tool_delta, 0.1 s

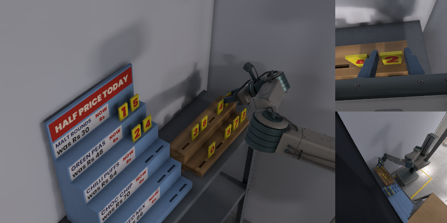R 231 1019 1274, -63 63 46, 59 1 80, 46. Camera 1121, 0 65 76, 100 0 0

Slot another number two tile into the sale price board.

R501501500500500500464
